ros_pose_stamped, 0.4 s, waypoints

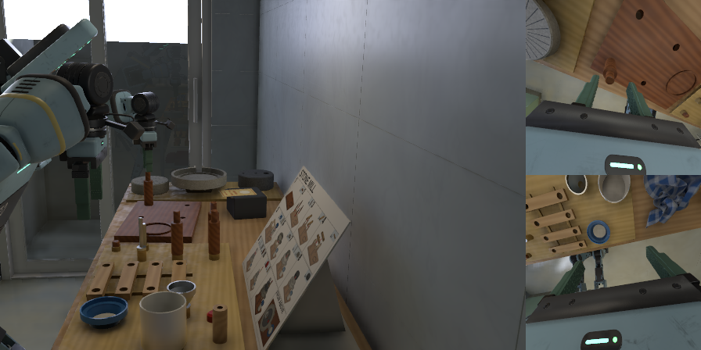R 371 -317 1078, -1 -1 -100, 1 -100 1, 110. L 398 480 955, 1 -1 -100, 24 -97 1, 50. Base. Camera 560 -1230 1358, 13 96 -24, 99 -12 3
right_pose: {position: {x: 0.3715, y: -0.3174, z: 1.0778}, orientation: {x: 1.000, y: 0.004, z: -0.004, w: 0.004}}
right_gripper: {position: 0.1100}
left_pose: {position: {x: 0.3976, y: 0.4796, z: 0.9554}, orientation: {x: 0.993, y: 0.119, z: 0.004, w: 0.005}}
left_gripper: {position: 0.0500}
base: {forward: 0.0000, left: 0.0000, turn_left: 0.000}

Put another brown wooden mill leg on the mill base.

right_pose: {position: {x: 0.3716, y: -0.3174, z: 1.0778}, orientation: {x: 1.000, y: 0.004, z: -0.004, w: 0.004}}
left_pose: {position: {x: 0.4651, y: 0.3530, z: 0.9759}, orientation: {x: 0.997, y: 0.077, z: 0.004, w: 0.000}}
base: {forward: -0.0002, left: -0.0002, turn_left: 0.000}
